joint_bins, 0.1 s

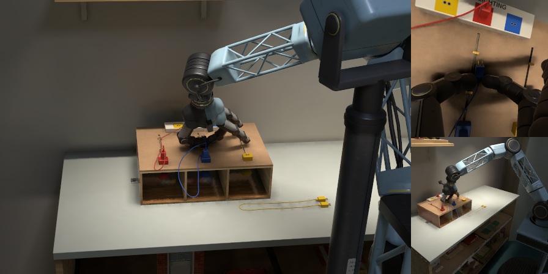R joints 14 40 58 97 115 -62 -27, 769 250 119, 39 -16 -91, 5 -98 19, 7, tips 0 -16 158, 30 110 168, 0 14 160, -30 109 168. Torso joints 380. Base. Camera -853 616 985, 87 -19 -45, -21 -98 2

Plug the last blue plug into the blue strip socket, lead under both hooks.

125 129 127 126 128 126 129 0 128 128 128 128 128 128 128 128 128 128 128 128 128 128 128 128
